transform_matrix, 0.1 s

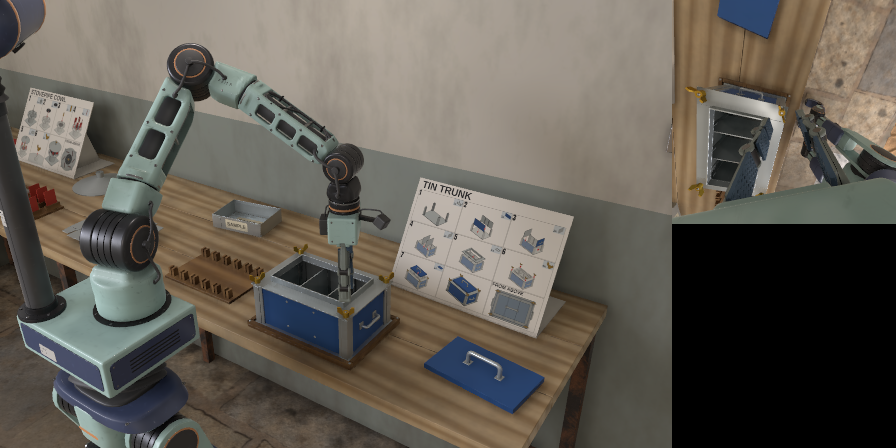R 374 -271 207, -1 -1 -100, -87 -49 2, 44. Base. Camera -610 -974 972, 72 53 -45, 58 -81 -3
matrix: 0.486 -0.874 -0.014 0.374 -0.874 -0.486 -0.011 -0.271 0.003 0.017 -1.000 0.207; gripper: 0.044
base: 0.000 0.000 0.000

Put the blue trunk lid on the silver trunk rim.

matrix: 0.488 -0.873 -0.014 0.374 -0.873 -0.487 -0.011 -0.271 0.002 0.017 -1.000 0.207
base: 0.001 -0.008 0.000
